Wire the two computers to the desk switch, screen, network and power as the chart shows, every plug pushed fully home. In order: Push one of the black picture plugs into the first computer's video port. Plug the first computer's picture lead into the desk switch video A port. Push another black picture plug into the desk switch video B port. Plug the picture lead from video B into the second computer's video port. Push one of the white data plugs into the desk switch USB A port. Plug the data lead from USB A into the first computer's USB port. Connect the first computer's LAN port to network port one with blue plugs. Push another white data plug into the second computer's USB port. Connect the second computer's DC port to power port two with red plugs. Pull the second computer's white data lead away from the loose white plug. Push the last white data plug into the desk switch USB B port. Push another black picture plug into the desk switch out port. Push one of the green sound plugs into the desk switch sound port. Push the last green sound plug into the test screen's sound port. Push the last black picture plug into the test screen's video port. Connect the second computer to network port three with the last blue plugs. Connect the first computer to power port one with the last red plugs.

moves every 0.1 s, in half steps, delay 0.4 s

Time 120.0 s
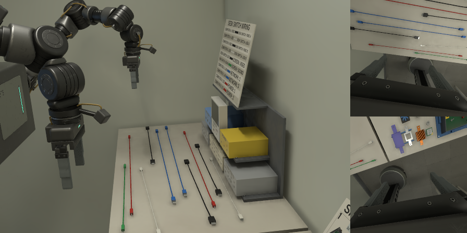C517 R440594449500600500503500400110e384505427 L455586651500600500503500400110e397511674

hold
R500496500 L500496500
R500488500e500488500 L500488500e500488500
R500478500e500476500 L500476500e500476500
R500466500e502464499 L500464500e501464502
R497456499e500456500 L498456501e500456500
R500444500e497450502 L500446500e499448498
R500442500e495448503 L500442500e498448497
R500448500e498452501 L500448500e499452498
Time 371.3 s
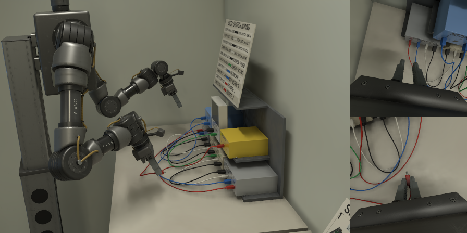C517 R480653573542591505511500401009e420611507 L501628713542591505512500401022e418615676

R570430549
R580440556
R588450564
R589458570500498500500
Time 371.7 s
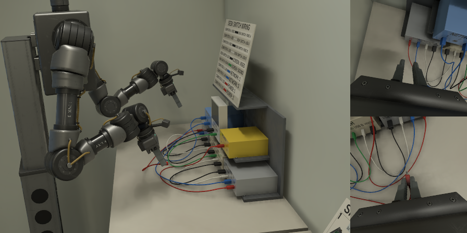C517 R486644578542591505511501401009e411617522 L501628713542590505512500401022e418615676

R588472571
R589486570
R585504560
R582518548
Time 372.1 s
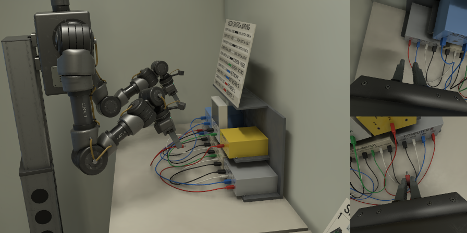C517 R502633590542591505511500401009e425622543 L501629713542591505512500401022e418615676

R570532532
R560538517
R549532508
R543522502
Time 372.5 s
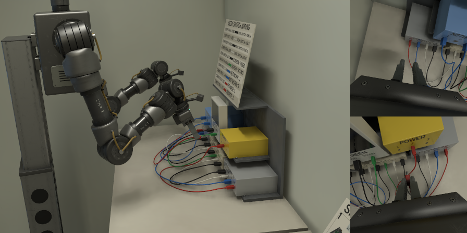C517 R519631603542591505512500401009e444620555 L501629713542591505512500401022e418615676

R526512499
R512504499
hold
hold
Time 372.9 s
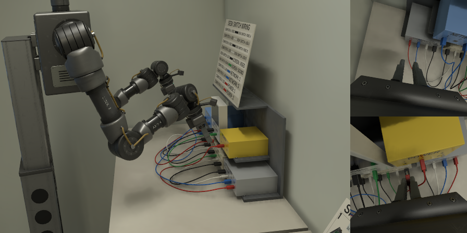C517 R530637607542591505512500401009e454617557 L501629713542591505512500401022e418615676

hold
R504502502
R509502503
R514502503
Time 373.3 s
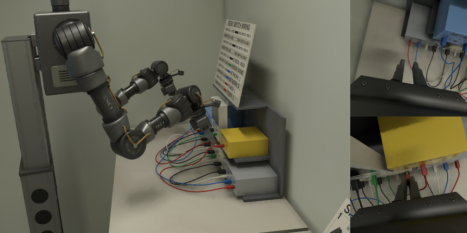C517 R533638607542591505512500401009e456616557 L501629713542591505512500401022e418615676

R516500501
R518500502
R521500502
R527500503
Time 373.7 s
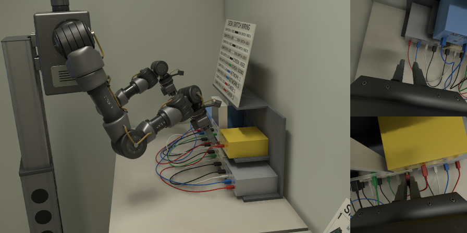C517 R534638607542591505512500401009e457616557 L501629713542591505512500401022e418615676

R529500504
R528502502
hold
R513500501
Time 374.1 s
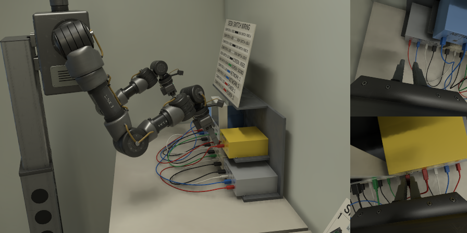C517 R536638607541591505512500401009e458615558 L501628713542590505512500401022e418615676

R507500500
hold
hold
hold
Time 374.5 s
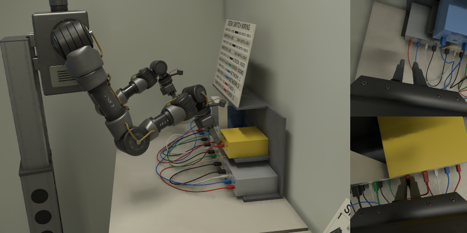C517 R537638608541591505512500401009e460614559 L500628713543590505512500401022e418615676

hold
hold
hold
Le494502512
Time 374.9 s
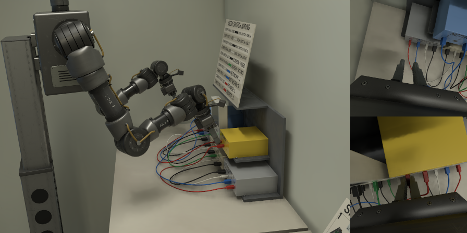C517 R537638608541591505512500401009e459614559 L501628713542590505512500401022e418615676

hold
Le488502525
R506500501499500498512 L498502504500500500518
L477502526e483506517
R503500501 L451500548501500502500e480508509
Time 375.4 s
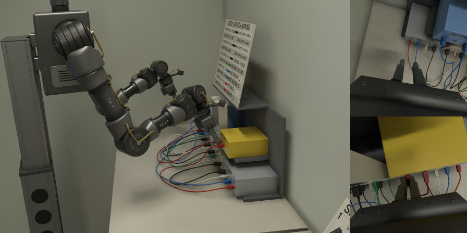C517 R537638608541591505512500401009e459614559 L501628713542590505512500401022e418615677

L433498568e479508505
L432496566e484506499
R497500499 L453496545e492504498
R494498499 L479498519e494502502
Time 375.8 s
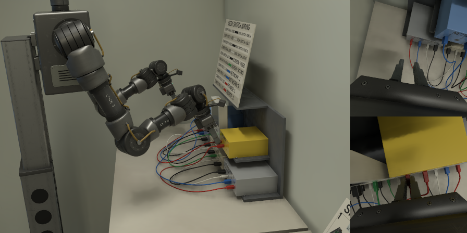C517 R538638608542591505512500401018e460614558 L498628716542590505512500401033e416615680

R481486496 Le498500504
R462472494
R445458494e460516516
R435452494500498500518
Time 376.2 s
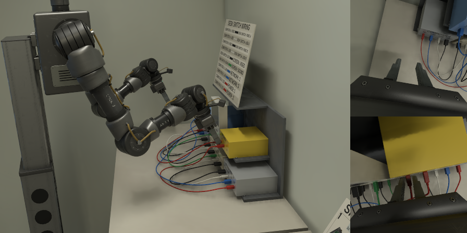C517 R537638608542591505512499401021e460614558 L487628727542591505511500401040e413617680

R419460492500494500500
R406474490500488500500
R392486487500482500500
R386492486500480500500 L499500498
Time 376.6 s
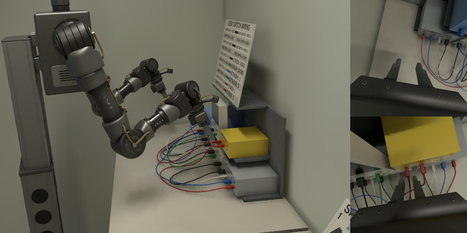C517 R530632607542591505512500401021e455616559 L487628727542591505512500401040e412617681

R384494487498480501500
R388496489498480501500
R394496491498480501500
R406498490500482500500
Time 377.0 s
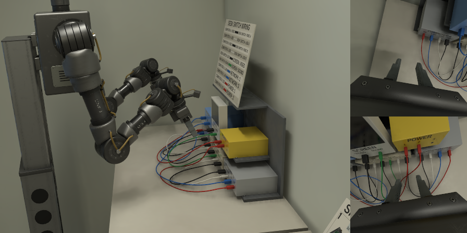C517 R511627604542590509521500402039e441620560 L487628727542591505512500401040e412617681

R439498493500488500500
R473500497
hold
hold
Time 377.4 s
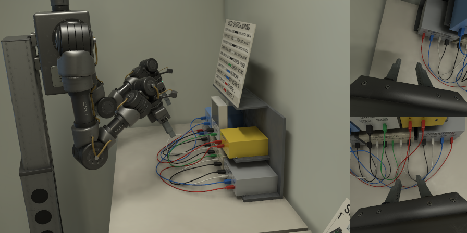C517 R489626602540590514534500406039e423622555 L487628727542591505512500401040e412617681

R501500502
hold
hold
L499498498
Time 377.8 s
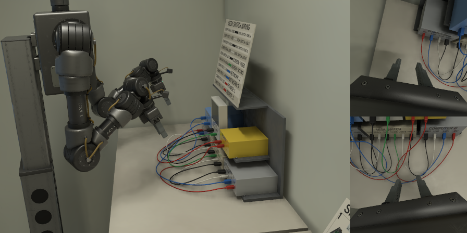C517 R484626601540590516537500407039e417622552 L487628727542591505512500401040e412617681

hold
hold
hold
hold
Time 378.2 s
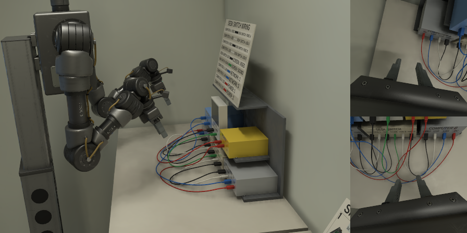C517 R484626601540590516537500407039e417622552 L487628727542591505512500401040e412617681

hold
hold
hold
hold
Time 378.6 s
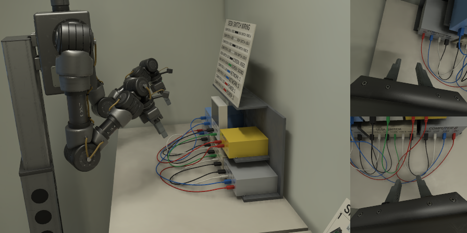C517 R484626601540590516537500407039e417622552 L487628726542591505512500401040e412617681

hold
hold
hold
hold
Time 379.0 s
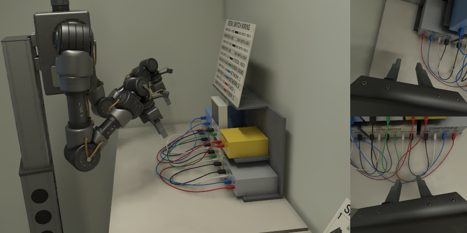C517 R484626601540590516537500407039e417622552 L487628726542591505512500401040e412617681

done
